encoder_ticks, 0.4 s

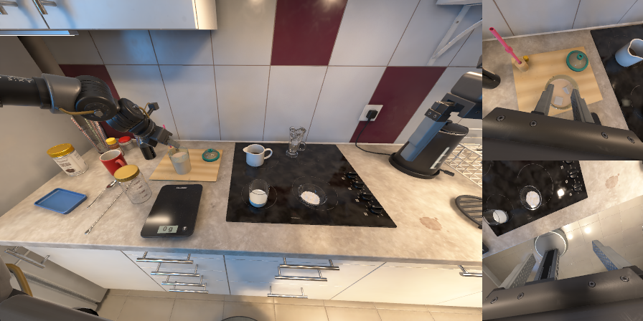R joints 161 31 -130 110 -78 55 153, 409 -288 350, 0 0 -100, 0 -100 0, 110. L joints -41 131 29 106 -32 4 -54, 619 392 156, 56 -18 -81, -30 -95 0, 34. Torso joints 712. Base. Head 11 39. Camera 135 15 514, 76 15 -63, 19 -98 0
3881,2400,570,3295,1157,2676,3784,110,1581,3533,2380,3248,1688,2091,1430,34,712,0,0,2048,2173,2493

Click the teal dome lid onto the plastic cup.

3880,2403,568,3296,1158,2673,3783,110,1743,3335,2319,3298,1658,2195,1165,34,713,0,0,2048,2173,2493
